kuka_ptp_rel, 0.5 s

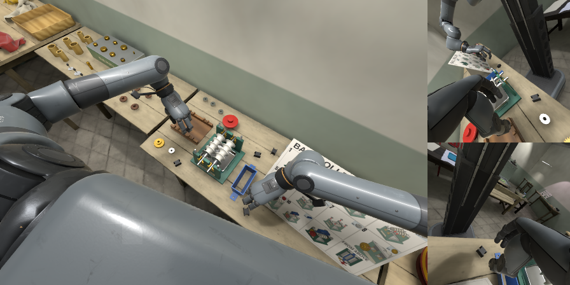R joints 46 62 -83 130 87 -53 -64, 285 -72 924, 0 -1 -100, -65 76 -1, 34, tips 17 22 123, 26 72 125, 6 72 124, -13 40 67. L joints 20 70 -33 102 107 -79 -89, 440 302 970, 0 0 -100, 36 93 0, 49, tips 17 -14 123, 26 -79 125, 6 -79 124, -13 -40 67. Torso joints 810. Base. Head 22 60. Camera 112 25 1547, 46 18 -87, 37 -93 0

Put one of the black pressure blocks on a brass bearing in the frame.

R: PTP_REL {A1 -10.04, A2 -3.30, A3 -4.17, A4 -3.17, A5 -20.34, A6 10.55, A7 17.20}
R: GRIP(36.0)
R: SET_middle({middle_x 0.0, middle_y 2.1, middle_z 0.0})
L: PTP_REL {A1 0.06, A2 -0.07, A3 -0.02, A4 -0.25, A5 0.04, A6 -0.10, A7 -0.17}
L: GRIP(49.0)
